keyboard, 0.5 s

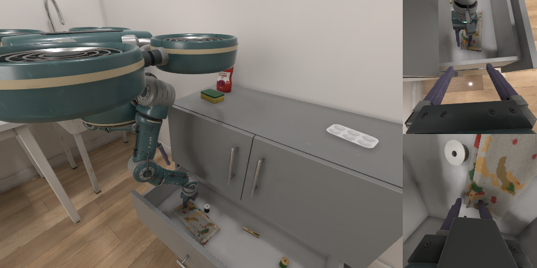R -52 782 587, -6 96 26, -60 17 -78, 40. L -187 620 659, 43 84 -34, -62 0 -78, 79. Camera 1114, 1 54 84, 100 -1 0

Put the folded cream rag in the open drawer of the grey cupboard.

R> d2 f1 w5
